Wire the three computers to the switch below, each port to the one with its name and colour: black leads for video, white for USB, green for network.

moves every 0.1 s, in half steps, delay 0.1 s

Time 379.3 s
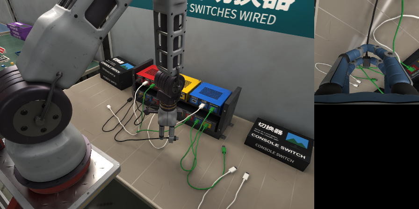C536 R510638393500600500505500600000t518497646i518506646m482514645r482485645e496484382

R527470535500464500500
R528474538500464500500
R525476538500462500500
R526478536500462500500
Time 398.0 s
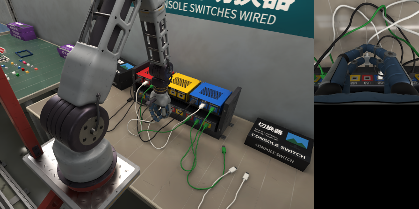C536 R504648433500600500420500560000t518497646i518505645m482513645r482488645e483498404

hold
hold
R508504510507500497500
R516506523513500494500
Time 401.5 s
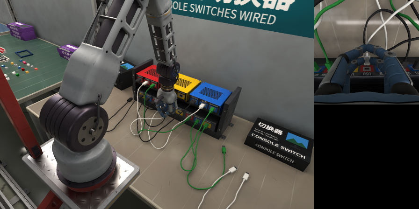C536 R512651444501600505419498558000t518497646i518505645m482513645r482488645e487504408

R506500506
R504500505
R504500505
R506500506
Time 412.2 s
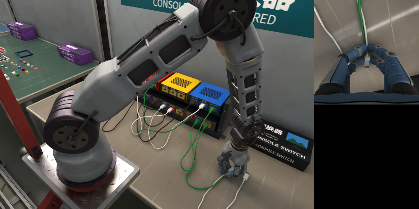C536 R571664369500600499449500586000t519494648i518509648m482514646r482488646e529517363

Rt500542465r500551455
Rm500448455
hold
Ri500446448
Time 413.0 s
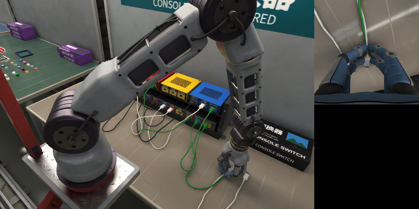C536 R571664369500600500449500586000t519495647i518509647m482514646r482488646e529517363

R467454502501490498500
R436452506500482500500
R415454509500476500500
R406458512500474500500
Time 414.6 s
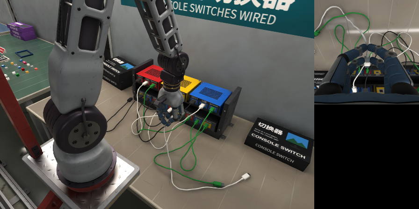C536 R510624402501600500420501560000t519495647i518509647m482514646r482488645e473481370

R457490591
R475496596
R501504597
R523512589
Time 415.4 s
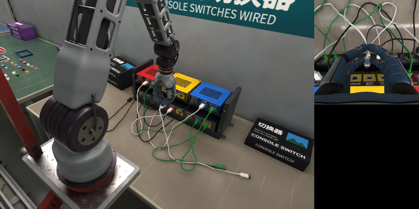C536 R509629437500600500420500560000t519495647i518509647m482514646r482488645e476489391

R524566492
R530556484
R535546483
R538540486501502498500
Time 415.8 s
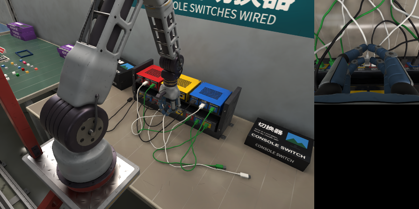C536 R515643436500600500420500560000t519495647i518509647m482514646r482488645e485497400

R527534499
R515530510501502498500
R508518510
R502506504501502498500t499541466
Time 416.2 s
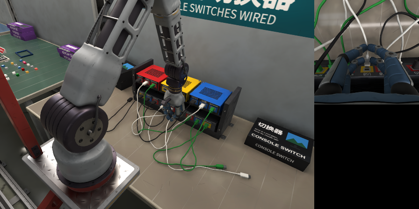C536 R520650436501600501421500562000t519495647i518509647m482514646r482488645e492503403

hold
hold
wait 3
R504500501500492500500
R508500498500486500500
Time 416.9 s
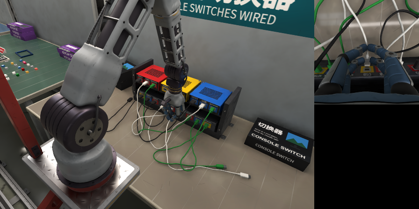C536 R520650436501600501422500562000t519495647i518509647m482514646r482488645e492503404

R507500500500490500500
R505500503t499538468i500449450
R504500505
R504500505
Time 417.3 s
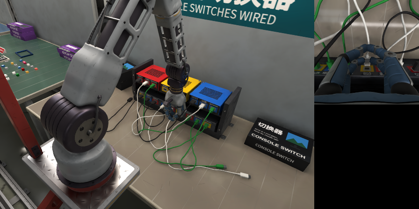C536 R522650436501600501418500557000t519498646i518506646m482514646r482488645e493503404

R503500507
R503500507
R504498505
R504500505
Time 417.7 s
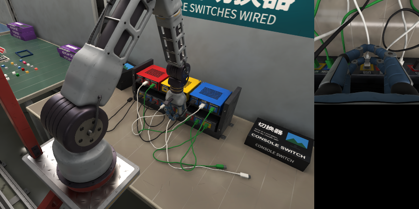C536 R522650437501600501418500557000t519498646i518507647m482514646r482488645e493504404

hold
hold
R503498502r500550456
hold
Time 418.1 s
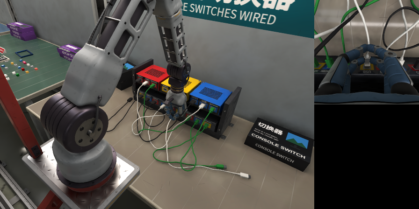C536 R523650438501600501418500557000t519498646i518507647m482514646r482488645e493504404

hold
R502498504
R504498508
R508498510
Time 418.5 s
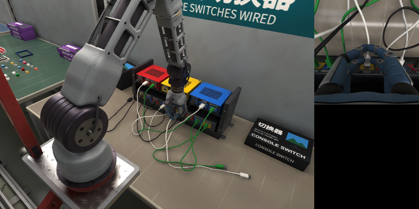C536 R523650438501600501418500557000t519498646i518507647m482514646r482488645e493504404

R510500511
R511498512
R512498515
R512498515
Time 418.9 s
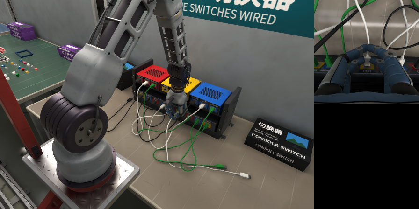C536 R523650438501600500418500557000t519498646i518507647m482514646r482489645e493505405

R514498519
hold
hold
hold
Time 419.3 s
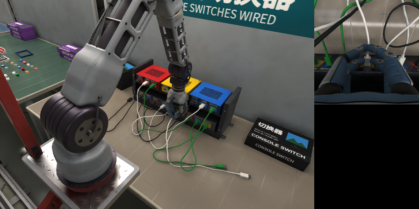C536 R524650440501600500418500557000t519498646i518507647m482514646r482488645e494505405

R504496505
R500496500t499532475i500454460m500453464r500545465
R500498500t499511491i500478484m500474486r500524486
Rt499488500i500506498m500500499r500498499
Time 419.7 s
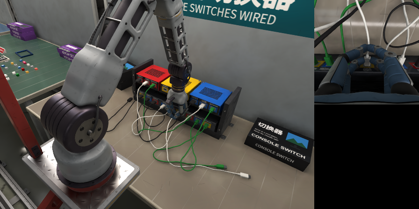C536 R524650439501600501418500557000t519498646i518507647m482514646r482488646e494505405

Rt499482501i500515500m500507500r500491501
R500498500t500483502i500518502m500507501r500490501
Ri500515502m500507501r500491501
Rt500498500i500505500m500502500r500497500
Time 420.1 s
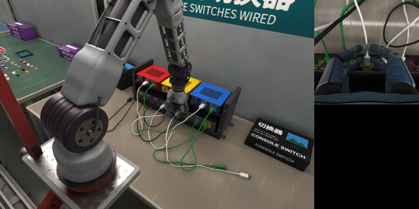C536 R524650439501600501418500557021t518481646i518518646m482519646r482481646e493505405

Ri500499500
Rt500501500m500499500r500502500
R498496499
R493484493
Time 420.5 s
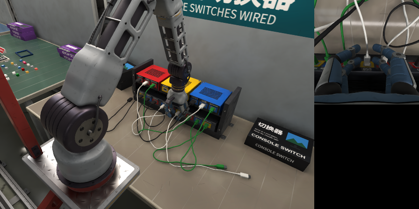C536 R524650439501600501418500557027t518479646i518522646m482521646r482478646e493505405

R484466487
R472444491499504502500
R462428496499508502500
R466414494499506502500
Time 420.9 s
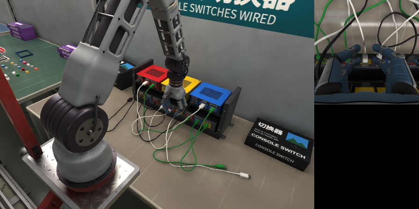C536 R519641438501600501419500558026t518479646i518521646m482521647r482479646e489499400

R479404484
R500404471499502502500
R517414456
R541442441
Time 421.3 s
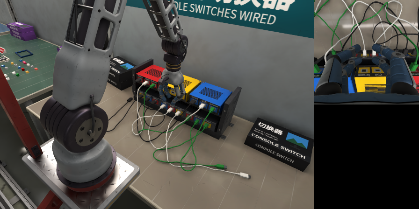C536 R517620433501600501420500561026t518479646i518521646m482521647r482479646e477488387

R562470428
R572492423
R573500421
R575506422
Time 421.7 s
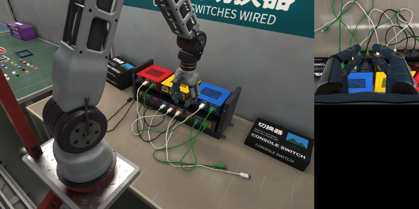C536 R530614417500600501420499561026t518479646i518521646m482521647r482479646e477484376

R575506422
R574510424
R572518423
R569526424
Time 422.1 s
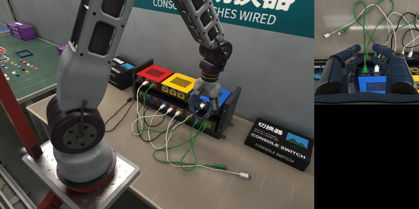C536 R546616400500600501420499560026t518479646i518521646m482521647r482479646e486486371

R567532424
R563534426
R557534432
R543526449
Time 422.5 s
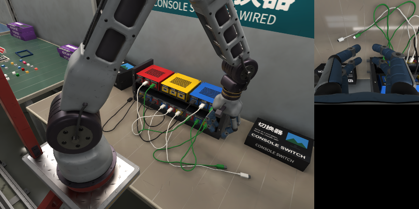C536 R560623384499600501420499560026t518479646i518521646m482521647r482479646e497490366

R528518468
R515508484
hold
hold
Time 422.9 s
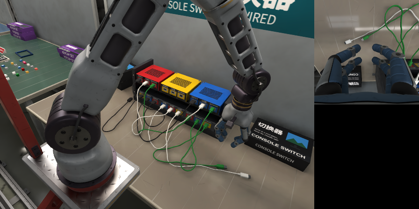C536 R565627377500600501420499560026t518479646i518521646m482521647r482479646e504494363

hold
hold
R497506501500506500500t500502500i500497500m500497500r500502500
R496516499500514500500t500509497i500488496m500487496r500513496
R496526499500524500500t500501500i500499500m500499500r500501500
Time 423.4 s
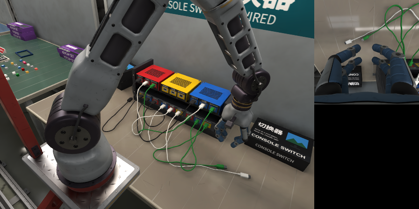C536 R565627377500600500421500562025t518480646i518521646m482521647r482480646e504494363

R494532498500532500500t500504499i500493498m500493498r500507498
R491536499500534500500t500497502i500504502m500504502r500495502
R491538499500536500500t500498501
R493538500500536500500
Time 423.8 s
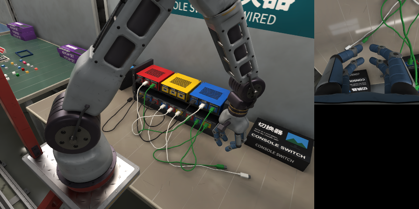C536 R564634377500600500437500577015t518484646i518514645m482514645r482486645e507496364

R494538498500536500500m500502500
R492538497500536500500
R491538499500536500500m500501500
R491538499500536500500
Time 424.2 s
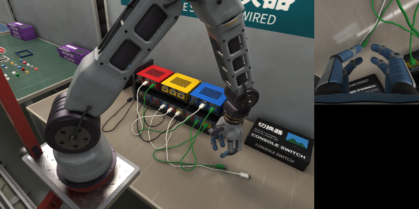C536 R562642377500600500460500592021t518481647i518518647m482518646r482482647e512500365

R491538499500536500500
R491538499500536500500
R493538500500536500500
R494536498500534500500
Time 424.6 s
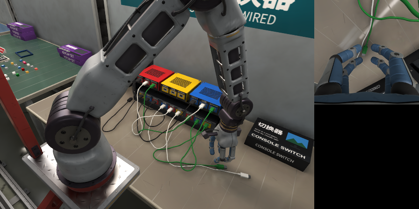C536 R560651377500600500487500599021t518481647i518518647m482518647r482481647e517505367

R494534498500532500500
R494526498500524500500
R496518499500516500500
hold
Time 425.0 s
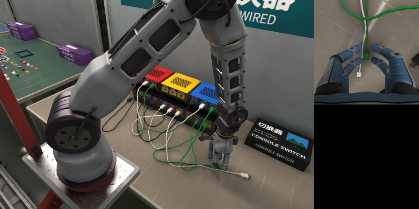C536 R559658376500600500510500600021t518481647i518518647m482518647r482481647e521509368

R500502500500502500500
hold
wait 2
R499508502500502500500
R501518503
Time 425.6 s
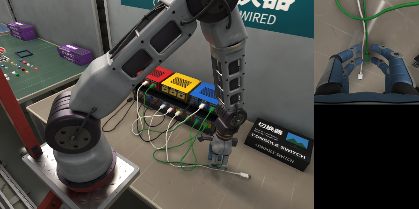C536 R559659376500600500514500599021t518481647i518518647m482518647r482481647e522510368

R503520507
R502516511
R503508517500502500500
R504504519
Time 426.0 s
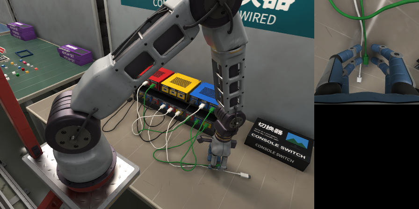C536 R559662378500600500515500599021t518481647i518518647m482518647r482481647e524512369

R502508516
R500514507
R501510503
hold
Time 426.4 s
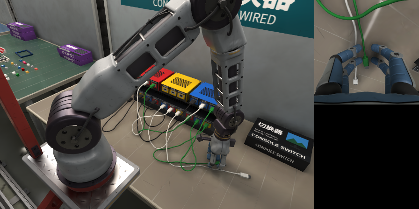C536 R559664381500600500515500599021t518481647i518518646m482518646r482481646e525514372

hold
hold
hold
R500504500t500503500i500497500m500497500r500503500
R500506500t500505500i500496500m500496500r500505500
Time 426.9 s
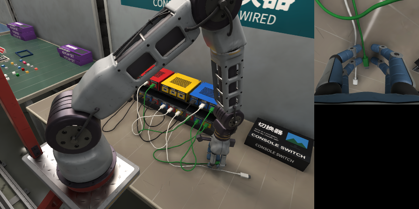C536 R559664381500600500515500599021t518481647i518518646m482518646r482481646e525514372

Rt500505500i500495500m500495500
R500504500t500505500i500496500m500495500r500505500
Rt500505500i500495500m500495500r500505500
Rt500505500i500495500m500501500r500501500
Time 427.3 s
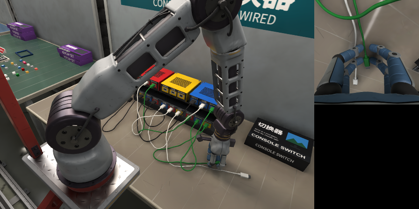C536 R559664381500600500515500599011t518486647i518514646m482514647r482484647e525514372

Rt500505500i500495500m500501500
Rt500505500i500495500
Rt500505500i500495500
Rt500506500i500495500
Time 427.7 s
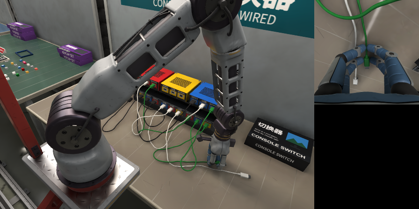C536 R559664381500600500515500599000t518492647i518508647m482515647r482485647e525514372

Ri500494500
R499506502501500498500t500508499i500493499
Rt500511494i500486493m500487495r500513495
Rt500528483i500464475m500465480r500535480
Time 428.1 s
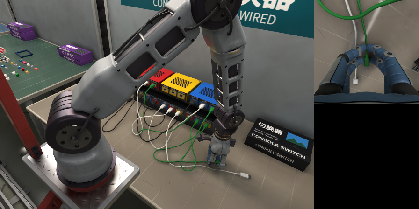C536 R559664381500600500515500599000t518493649i518507648m482515647r482485647e525514372

Rt500539469i500450453m500451461r500549461
R500506500t500542465i500447446m500448454r500551455
Rt500539467i500450449m500449455
hold
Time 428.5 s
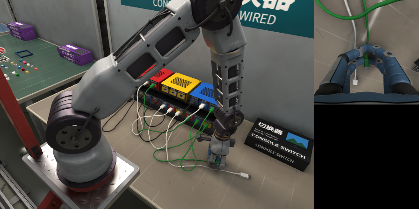C536 R559664381500600500515500599000t518497646i518504646m482511645r482488645e525514372

Rr500551456
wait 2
R499484497
R495464489500498500500
R484464456
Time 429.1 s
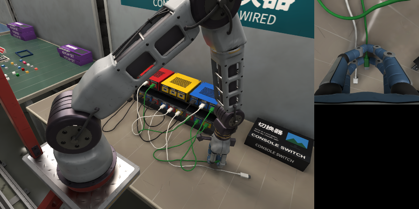C536 R559662381500600500515500599000t518496646i518505646m482511645r482488645e524513371

R469480423
R456488407500498500500
R443488408500494500500
R430486418498490499500
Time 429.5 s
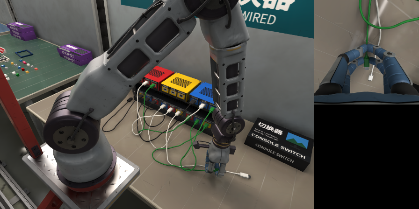C536 R551657364500600501513499599000t518496646i518505646m482511645r482488645e520507362

R420482433498486499500
R423464461499478502500
R433442489499470502500
R451430520500464500500
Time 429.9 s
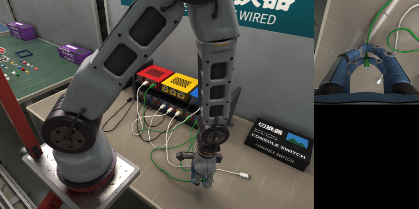C536 R535651353500600500499500600000t518496646i518505646m482511645r482488645e512499352

R466426545500462500500
R473428563499462502500
R473432573499464502500
R476442584500464500500
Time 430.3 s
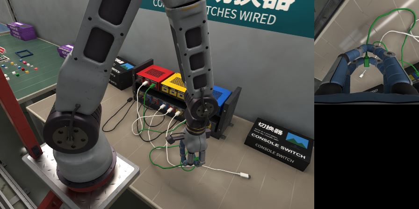C536 R527635363501600500471500596000t518496646i518505646m482511645r482488645e492487356

R473450592502464501500
R472456597502466501500
R473458599502466501500
R474464602502466501500
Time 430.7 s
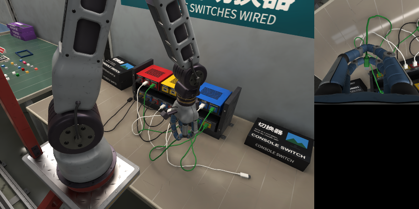C536 R521624383501600500447501585000t518496646i518505646m482511645r482488645e477481362

R475468603502468501500
R477478607502472501500
R482490611502474501500
R490502610502478501500
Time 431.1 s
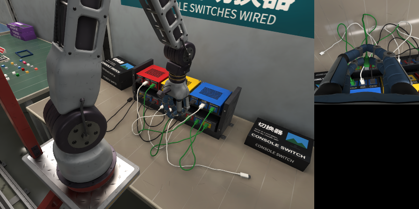C536 R516618406501600500429501570000t518496646i518505646m482511645r482488645e471480368

R495512607502482501500
R507526598502488501500
R519534584503494499500
R524534559
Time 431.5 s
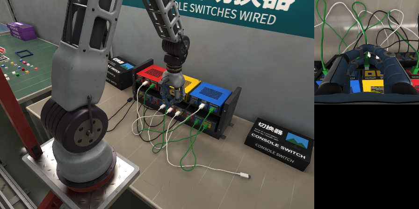C536 R516622428500600500421500561000t518496646i518505646m482511645r482488645e475485382

R519526536
R512514518
hold
hold
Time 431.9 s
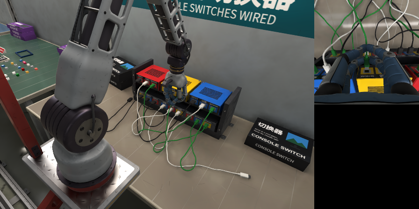C536 R520626435501600501421500561000t518496646i518505646m482511645r482488645e481490390

hold
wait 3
R502500504499498502500
R507498507495498504500
R507498507
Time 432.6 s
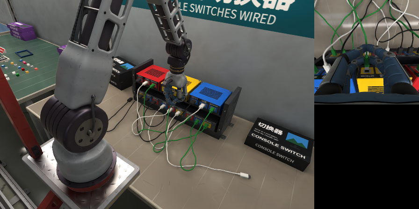C536 R520626435500600501420500561000t518496646i518505646m482511645r482488645e481490390

R506500506
R504500508
R504500508
R504500505
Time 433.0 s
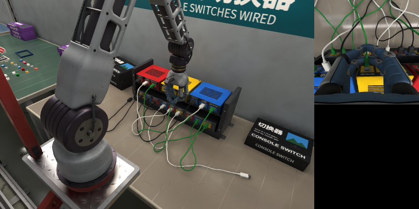C536 R521626437499600499420500560000t518496646i518505646m482511645r482488645e482491392

hold
R502500501
hold
hold
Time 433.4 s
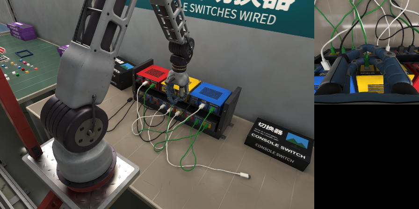C536 R522626438499600499420500560000t518496646i518505646m482511645r482488645e482492392

hold
R502496504
R504494508
R506496509
R506498509
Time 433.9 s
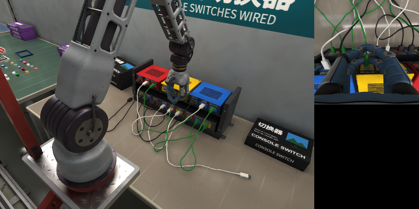C536 R522625438499600499420500560000t518497646i518505646m482511645r482488645e482492392

R506498509
R508498510
R510498511
R510496511
